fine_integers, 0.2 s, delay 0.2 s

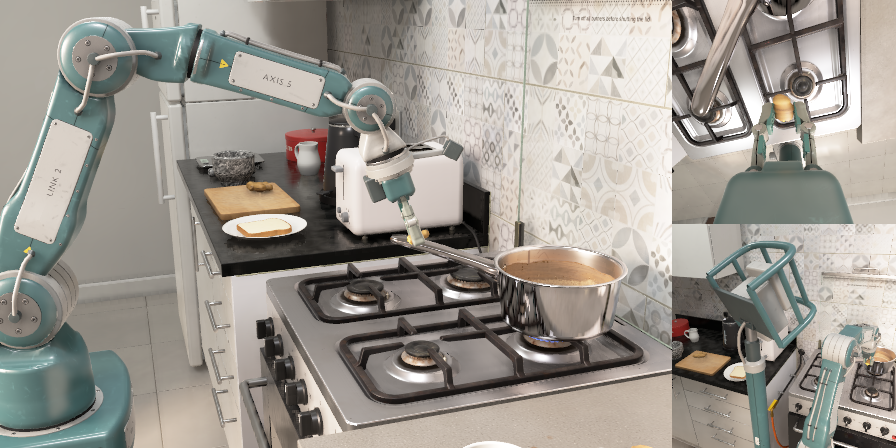R 568 -107 191, 33 -6 -94, -19 -98 -1, 20. Base. Camera 180 -1096 514, 25 93 -28, 96 -27 -3
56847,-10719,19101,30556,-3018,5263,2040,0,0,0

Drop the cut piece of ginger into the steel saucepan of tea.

65753,-12336,18086,30539,-3015,5337,1087,-3,-32,0
